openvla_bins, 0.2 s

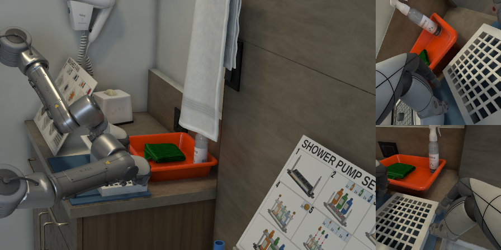R -174 170 1844, -26 61 75, 91 -10 40, 10, tips 15 32 134, 17 70 135, 7 47 81, -11 43 72. L -242 115 1993, -19 78 60, -91 9 -40, 19, tips 15 -26 134, 16 -75 136, 7 -47 79, -11 -44 71. Base. Camera 818, 6 -95 -32

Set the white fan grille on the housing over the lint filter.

127 140 132 128 128 128 25 128 128 128 128 128 128 128 128 128 128 128 128 127 140 132 128 128 128 45 128 128 128 128 128 128 128 128 128 128 128 128 128 128 128
